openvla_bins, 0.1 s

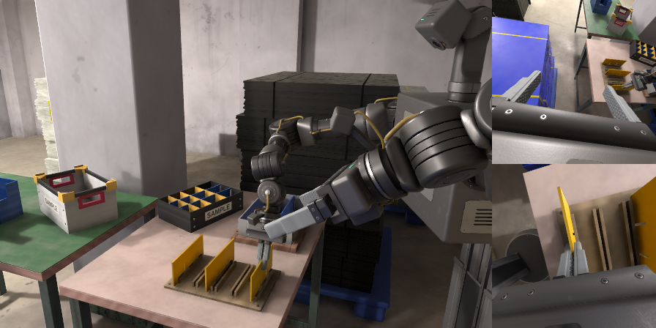R 45 289 1094, -14 99 -5, -93 -12 34, 3. L 68 69 541, -72 42 55, 50 -24 83, 110. Camera 681, 0 -96 -30

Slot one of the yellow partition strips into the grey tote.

128 112 124 128 128 128 0 128 128 128 128 128 128 255
